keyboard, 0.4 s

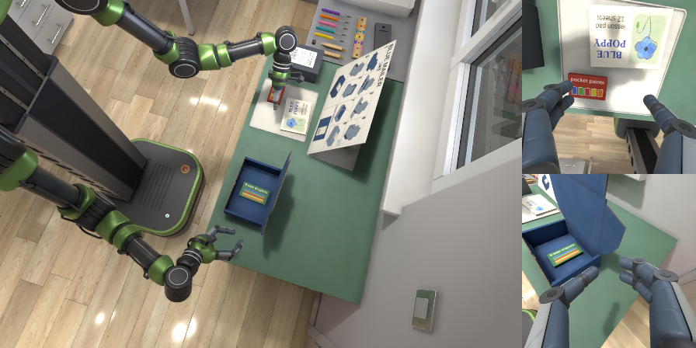R -48 1070 105, 78 53 32, 49 -20 -85, 27, tips 0 -23 146, 12 22 147, -12 22 147. L 110 1137 666, 7 100 -1, -26 0 -97, 100, tips 0 59 146, 12 -58 147, -12 -58 147. Base. Camera 1995, 3 96 29, 100 -3 0

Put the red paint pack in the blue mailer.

L> d6 w24 q1
